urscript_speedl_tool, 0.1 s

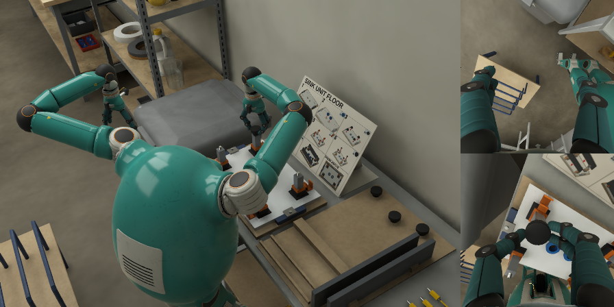R -8 1146 1523, 0 100 0, 87 1 -50, 33, tips 0 -26 145, 12 25 146, -12 24 146. L -526 1083 1515, 0 100 0, 84 0 -54, 126, tips 0 75 145, 12 -74 147, -12 -74 147. Base. Camera 2158, -6 64 77, 100 9 0

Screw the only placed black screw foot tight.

speedl(in_tool([0.015, 0.005, 0.001, -0.03, 0.03, 2.24]), a=5) # right
rq_move(218) # right
set_thumb([0.000, 0.000, 0.000]) # right
set_index([0.000, 0.000, 0.000]) # right
set_middle([0.000, 0.000, 0.000]) # right
speedl(in_tool([0.000, 0.000, 0.000, 0.00, 0.00, 0.00]), a=5) # left
rq_move(0) # left
set_thumb([0.000, 0.000, 0.000]) # left
set_index([0.000, 0.000, 0.000]) # left
set_middle([0.000, 0.000, 0.000]) # left
set_base([0.000, 0.000, 0.00])
